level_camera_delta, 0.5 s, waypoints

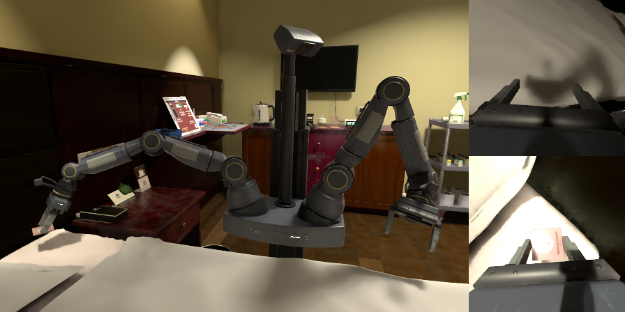R -708 471 990, -43 84 -33, -61 0 80, 65. L 520 426 795, -48 63 -60, -87 -26 42, 110. Base. Camera 559, 0 21 98, 100 1 0

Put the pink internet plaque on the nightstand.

R600495641500564500492 L500500500 B500500500
